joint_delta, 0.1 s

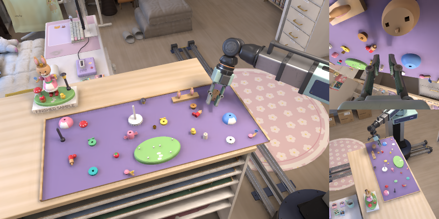R joints 54 93 65 65 28 -90 53, 491 -417 907, 40 25 -88, -89 32 -32, 22. Torso joints 591. Base. Camera 874 295 1669, -17 -68 -71, -96 28 -4

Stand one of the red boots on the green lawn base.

R502484509509571518739500 B500500500
